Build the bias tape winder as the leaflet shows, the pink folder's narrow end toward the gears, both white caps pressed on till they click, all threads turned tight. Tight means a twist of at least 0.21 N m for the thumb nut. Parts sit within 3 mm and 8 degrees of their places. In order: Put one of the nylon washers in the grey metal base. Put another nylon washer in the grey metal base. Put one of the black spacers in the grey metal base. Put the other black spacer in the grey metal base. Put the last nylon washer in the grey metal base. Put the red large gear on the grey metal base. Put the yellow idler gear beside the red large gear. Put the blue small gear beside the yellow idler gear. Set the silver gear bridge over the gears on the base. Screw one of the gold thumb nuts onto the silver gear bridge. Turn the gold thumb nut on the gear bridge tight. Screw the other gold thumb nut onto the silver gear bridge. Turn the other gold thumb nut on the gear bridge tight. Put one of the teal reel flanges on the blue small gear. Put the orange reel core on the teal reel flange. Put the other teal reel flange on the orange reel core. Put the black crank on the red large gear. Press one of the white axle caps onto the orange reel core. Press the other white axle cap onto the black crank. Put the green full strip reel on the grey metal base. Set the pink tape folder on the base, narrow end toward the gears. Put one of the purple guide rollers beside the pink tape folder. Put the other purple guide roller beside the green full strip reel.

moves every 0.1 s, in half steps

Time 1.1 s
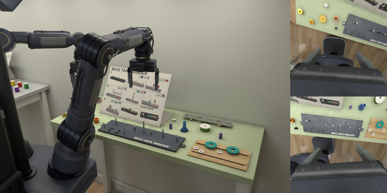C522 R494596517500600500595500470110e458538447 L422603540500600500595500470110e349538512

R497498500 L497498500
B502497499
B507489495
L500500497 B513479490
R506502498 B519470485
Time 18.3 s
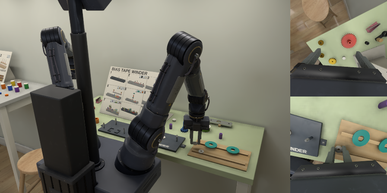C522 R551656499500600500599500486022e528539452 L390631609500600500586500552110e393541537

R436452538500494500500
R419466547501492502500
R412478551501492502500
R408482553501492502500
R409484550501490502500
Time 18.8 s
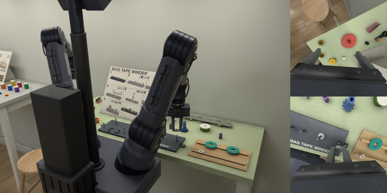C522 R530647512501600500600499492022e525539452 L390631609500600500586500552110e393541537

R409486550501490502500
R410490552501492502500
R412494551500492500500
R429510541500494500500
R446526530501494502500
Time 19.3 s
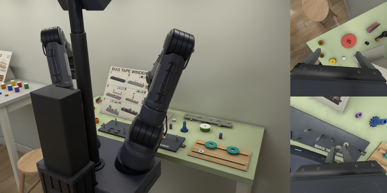C522 R507646526501600500600499500022e526539467 L390631609500600500586500552110e393541537

R465538519
R486538508
R496524500
hold
hold
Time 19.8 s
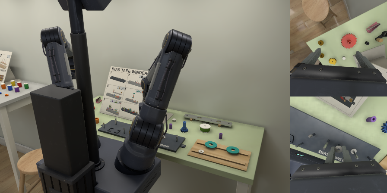C522 R502653529500600500600500502022e526541477 L390631609500600500586500552110e393541537

hold
R501500497
hold
R503500496
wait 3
R501510497
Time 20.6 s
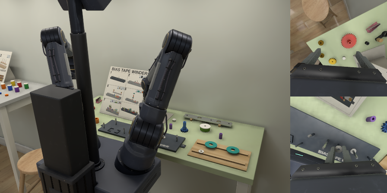C522 R502654528500600500600500502022e526541477 L390631609500600500586500552110e393541537

R501518497
R499518498
R499514498
R501518497
R501522497
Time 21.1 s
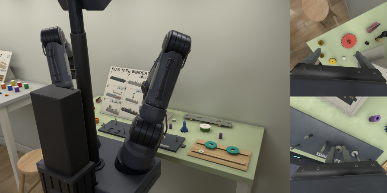C522 R502658528500600500600500502022e526542481 L390631609500600500586500552110e393541537

R501524497
R501522497
hold
R501502497
hold
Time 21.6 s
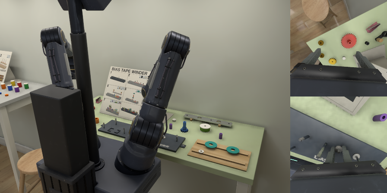C522 R502663528500600500600500502022e526543485 L390631609500600500586500552110e393541537

hold
R501500497500500500511
hold
hold
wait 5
R500476500 L510504506500524500460
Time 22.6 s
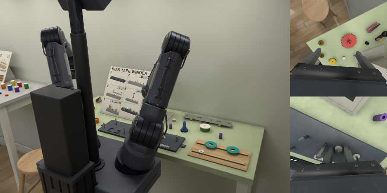C522 R502663528500600500600500502033e526543485 L390631609500600500586500552110e393541537

R502452499 L521512513500550500460
R516436491 L527516515501560502460
R532430484 L529514516503566501500
R556438473 L532514517503568501460
R576458465 L529516519503564501460
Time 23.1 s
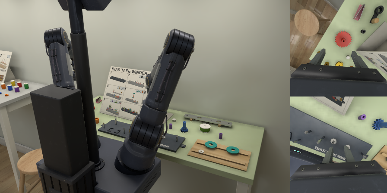C522 R507648526500600501600500502033e527539466 L396635613500600501600500504082e395543543

R590472460 L530516518502566499460
R597478456 L530516518504568498500
R598482455 L529516519504566498500
R598484455 L530516518502566499500
R599482456 L530516518502566499500
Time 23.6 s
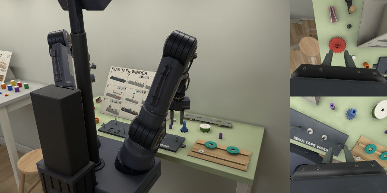C522 R532642515499600501600501502033e525539449 L404640619502600502583500444035e396546549

R600482454 L530516518502566499500
R600482454 L529516516502566499500
R597484456 L529516516502566499500
R601482456 L530518518501568497500e510518526
R599482456 L528518517501566497500
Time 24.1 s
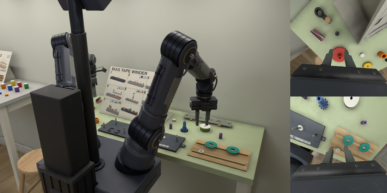C522 R562636502500600501600500502033e524539446 L414646624505600501528499404035e398550556

R601482456 L528518517501568497500
R597484456 L528520517501566497500
R598484455 L530524518501566497500
R591484459 L528524517502562499500
R575488466 L520530512502550499500
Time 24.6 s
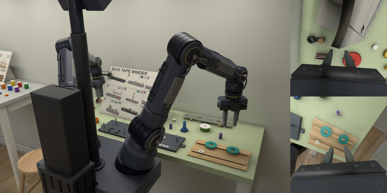C522 R589632490500600500600500502033e530540451 L422652630506600497466500406035e399557564

R549494477 L512532505502532499500
R525498486 L505520502499516498500
R506498494
hold
L499500498502500499500
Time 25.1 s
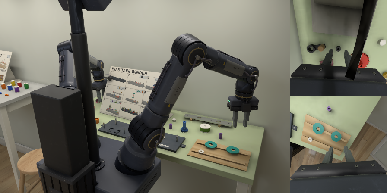C522 R596631487500600500600500502033e532542453 L424656631506600496452500412035e399560567

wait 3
L499498498
R497498499
hold
R497498499
hold
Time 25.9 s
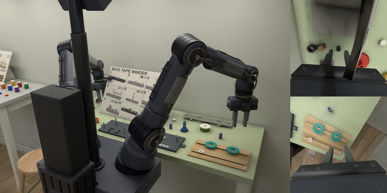C522 R596631487500600500600500502033e532541453 L424657631507600497452500412035e399560567

hold
L499510498
L502522499
L502528499
L501528497
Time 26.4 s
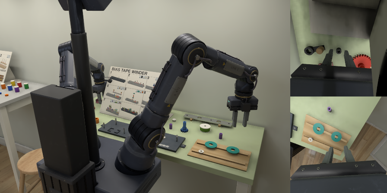C522 R596631487500600500600500502033e532541453 L424662631507600497452500412035e399561569

L501524497
L499522498
L499512498
hold
hold
L499498498501500502477
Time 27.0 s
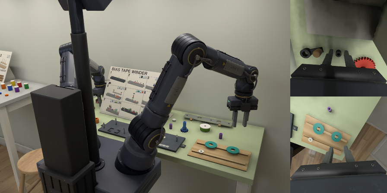C522 R596631487500600500600500502033e532541453 L424665630507600497452500412035e400563570

hold
L499498498500500500500
hold
hold
hold
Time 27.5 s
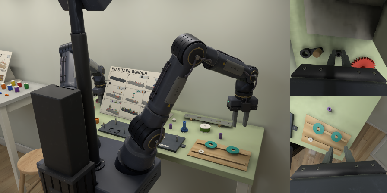C522 R596631487500600500600500502033e532541453 L424665630506600497452500412017e400563570

hold
hold
L500498500500500500493
L500498500500500500504
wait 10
L497478495
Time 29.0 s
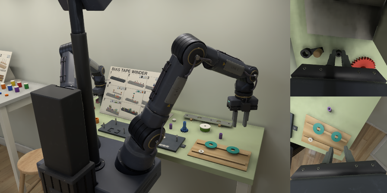C522 R596631487500600500600500502033e532541453 L424665630506600497452500412017e400563570

L492456490
L474446473
L453450453
L440462433
L444478419
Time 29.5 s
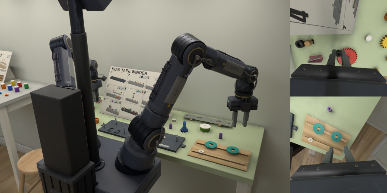C522 R596631487500600500600500502033e532541453 L414653619506600497452500412017e394553559

L470484409
L508482402
L543484408
L565486419
L576488426
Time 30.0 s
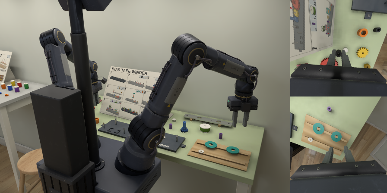C522 R596631487500600500600500502033e532541453 L422649595506600497452500412017e390544542

L579486424
L578486422
L576486426
L577488428
L577488425
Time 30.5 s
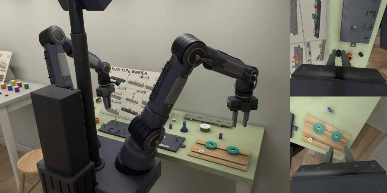C522 R596631487500600500600500502033e532541453 L442646577506600497452500412017e392540536

L576488426
L576486426
L577486425
L576488423
L573490425
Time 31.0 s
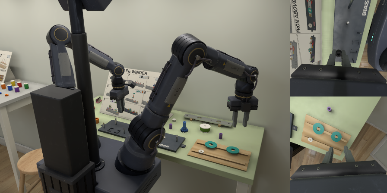C522 R596631487500600500600500502033e532541453 L465643554505600497452500412017e399539537

L574490427
L564496437
L555504447
L537518464
L521528477
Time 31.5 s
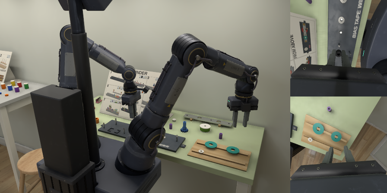C522 R596631487500600500600500502033e532541453 L480645540505600497452500412017e412540539

L507520492
hold
L497498499
hold
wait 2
L496498500
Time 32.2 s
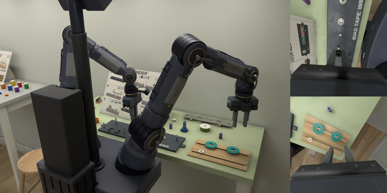C522 R596631487500600500600500502033e532541453 L481646540506600497452500412017e415540540

hold
L496500500
hold
hold
hold
L499512498
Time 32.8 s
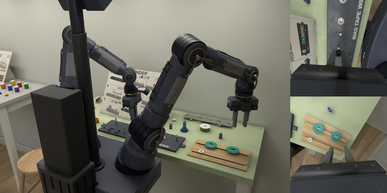C522 R596631487500600500600500502033e532541453 L480647540506600497452500412017e414540540

L499524498
L499528498
L499526498
L497520499
L497518499
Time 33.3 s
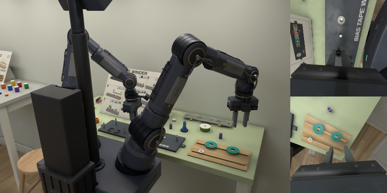C522 R596631487500600500600500502033e532541453 L480654540506600497452500412017e419542542

L497524499
L497534499
L497534499
L497530499
L497516499
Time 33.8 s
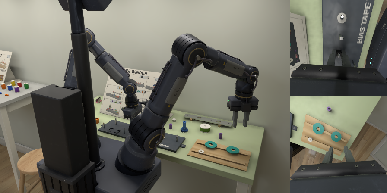C522 R596631487500600500600500502033e532541453 L481662540506600497452500413017e425544544

hold
hold
L497500499500500500510
hold
hold
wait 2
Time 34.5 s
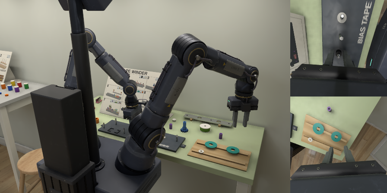C522 R596631487500600500600500502033e532541453 L480662540506600497452500412027e426545545

hold
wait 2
L497476499
L496452500
L481438503500496500500
L464438509500494500507
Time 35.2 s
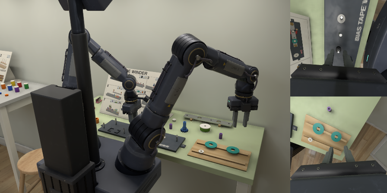C522 R596631487500600500600500502033e532541453 L479654540506600497453500412027e418542542

L435458518501490502500
L411482524502486504500
L395496529500482504500
L393502530500482504500
L393506530502482504500
